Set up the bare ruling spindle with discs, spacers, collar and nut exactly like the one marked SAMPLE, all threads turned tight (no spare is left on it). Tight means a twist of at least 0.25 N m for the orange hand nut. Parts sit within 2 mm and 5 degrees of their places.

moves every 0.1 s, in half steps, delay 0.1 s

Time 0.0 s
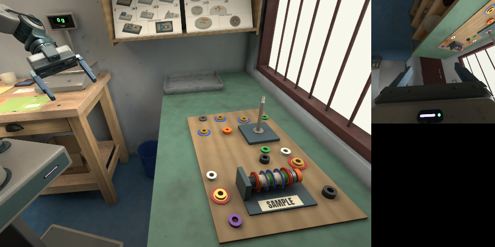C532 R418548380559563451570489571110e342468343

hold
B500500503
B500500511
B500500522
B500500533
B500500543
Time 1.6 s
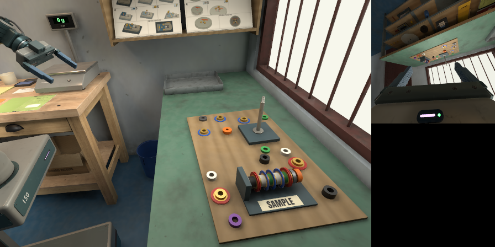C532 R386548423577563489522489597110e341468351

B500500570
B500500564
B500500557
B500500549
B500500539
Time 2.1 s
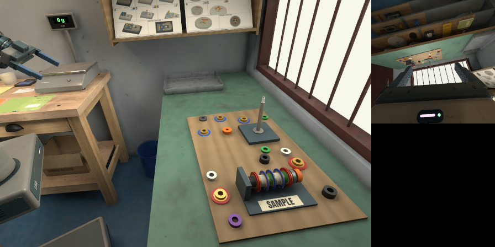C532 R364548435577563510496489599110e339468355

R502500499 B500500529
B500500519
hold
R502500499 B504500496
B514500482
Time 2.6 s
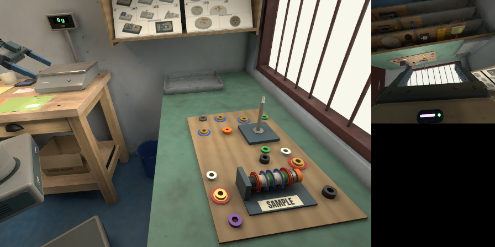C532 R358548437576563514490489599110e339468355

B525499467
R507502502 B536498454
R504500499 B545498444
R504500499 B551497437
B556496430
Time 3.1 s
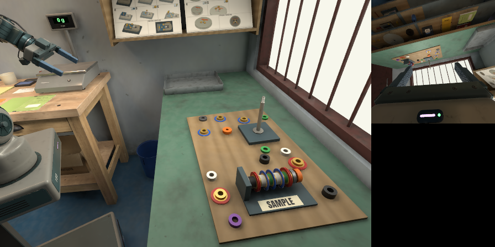C532 R387548441577563503505489599110e353468362

B559496427
B560496428
B557496430
B553496434
B547497443
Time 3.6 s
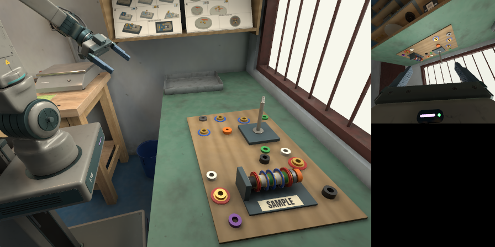C532 R444548434574563479535490593110e390468370

B539498454
B529499466
B518499479
R496498501 B507499492
R494498502
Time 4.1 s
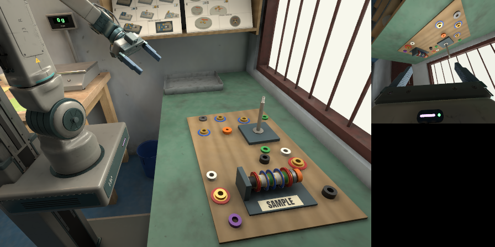C532 R466548427571564471545490588110e404468370

hold
hold
hold
hold
hold
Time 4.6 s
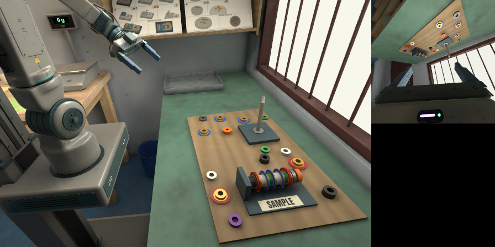C532 R464548428572563471545489589110e404468370

B500500500
R504506499502502501500
R508518500508508506500
R514530498513514509500
R520538499520520511500
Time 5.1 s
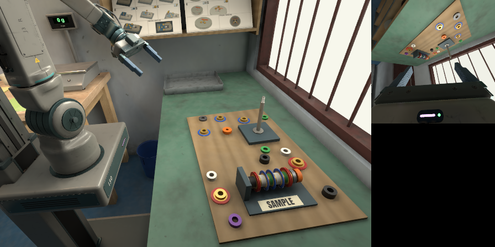C532 R466552428567568470551487585110e405468371

R525548500526526514500
R531556498531532515500
R535560499535538516500
R543562499541544516500
R551562497547550514500
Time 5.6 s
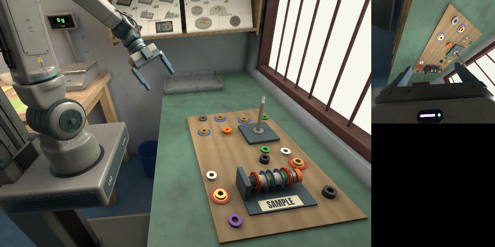C532 R474566428550583474575475562110e409468377

R561562494551556512500e540506518
R570558492554562509500e549508514
R587554483557572506500e554508511
R597546475556574500500e555510506
R602536463555574496500e555512498
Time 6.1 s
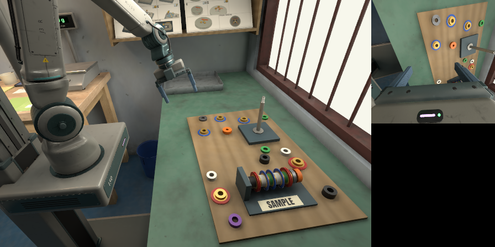C532 R493582425532594494594467494110e420470383

R606528447552574493500e553512490
R611522434548574487500e554512486
R607516420545572484500
R600512410541568483500
R590508400535564483500
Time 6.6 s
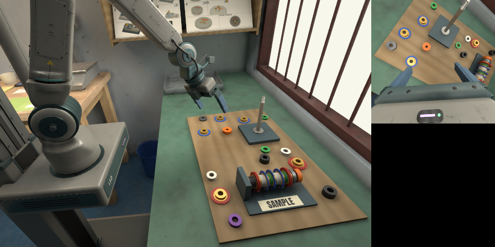C532 R525589405546588512555482419110e438475379

R577504399530558482500
R564502405525550483500
R549500413519542485500
R535500429513532488500
R524500448510524491500
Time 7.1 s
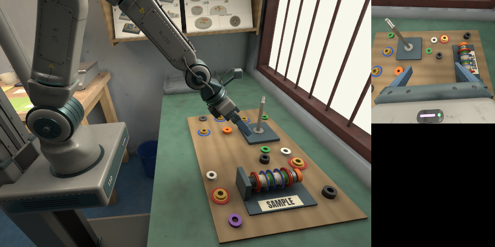C532 R541590383561579506515497401110e446477373

R513500470507514494500
R505500488
hold
hold
R500500500
R500502500500500500484
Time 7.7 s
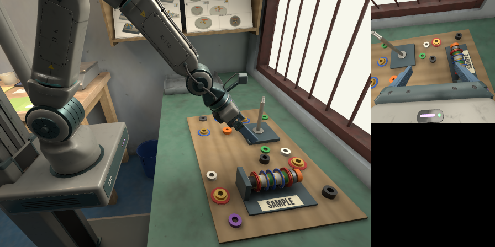C532 R543590377564576504506500400110e447478371

R511516501
R523538502500500500467
R536560505
R545576507500500500485
R550582508
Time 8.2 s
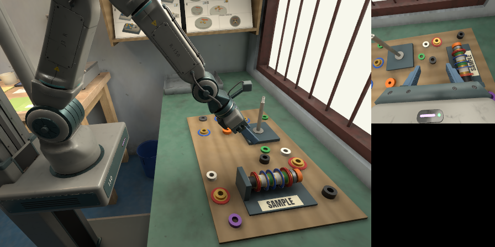C532 R549600378564577504506500400052e460486372

R549580506
R540562504500498500500
R528544503
R513522501
R504508501
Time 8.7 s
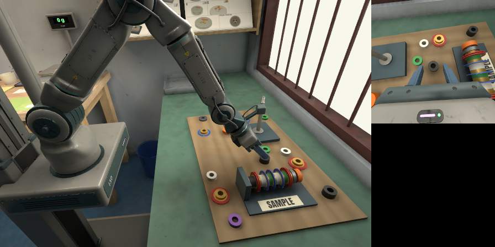C532 R559616379564577505507500400050e473497372

hold
hold
R511510501
R519522501
R521532501
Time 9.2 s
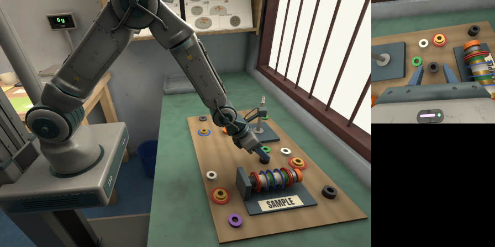C532 R561618379564577505507500400050e475499373

R515534500
R506526500
R502514501
R500506500
hold
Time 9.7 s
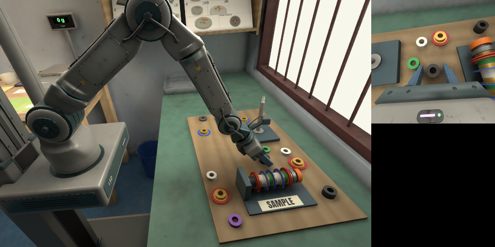C532 R564625380564577505507500400050e480505373

hold
R500498500500500500460
R500498500500500500460
R500500500500500500467
hold
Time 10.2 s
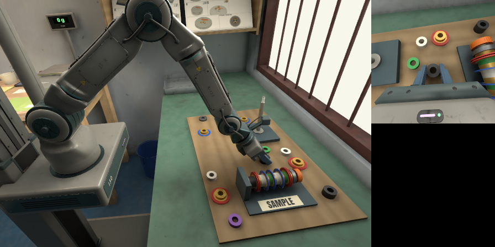C532 R564626379564577505507500400033e480505373

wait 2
R499474504
R500446508
R503422518500496500500
R504410530500492500500
R506402540500490500500
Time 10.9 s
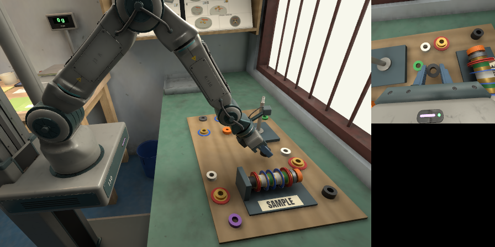C532 R565613382564577506509500400033e472496374

R506404548500488500500
R508408554498488501500
R509412560500488500500
R511418567500488500500
R512426576500488500500
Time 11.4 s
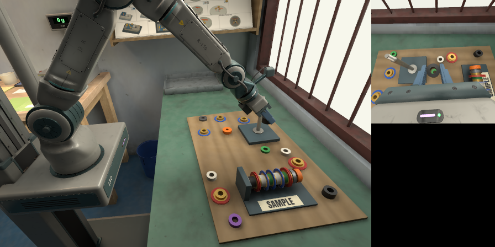C532 R566590395563577512519500402033e462488376

R514440583500488500500
R515454587500488500500
R514476575500492500500
R510494555501494498500
R506502530
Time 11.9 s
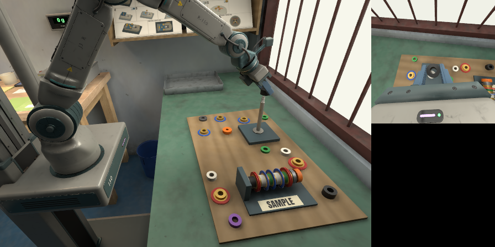C532 R570575418561577518529500404033e460488385

hold
hold
hold
R499512498
R499522496
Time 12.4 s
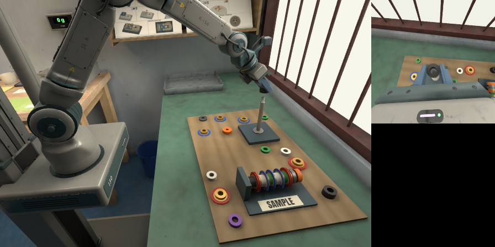C532 R570577421562576520530500405033e461488385

R499528498
R500530500
R500532500
R499534498
R499538498
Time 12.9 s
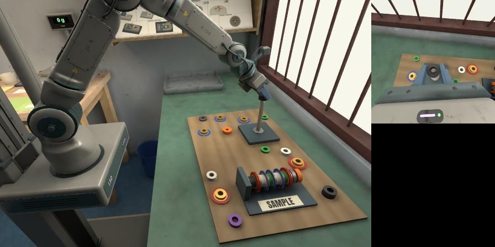C532 R570584420562576519530500405033e463490386

R500544500
R499566498499500502500
R499582498
R498588499
R498588499
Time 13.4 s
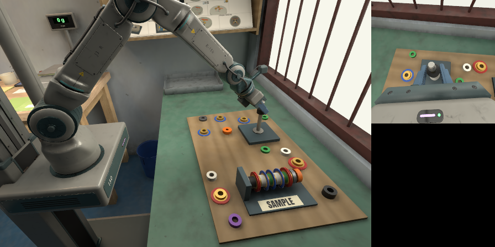C532 R571603420562576519530500405033e472499389

R499582498
R499570498
R500546500
R499526498
R499512498
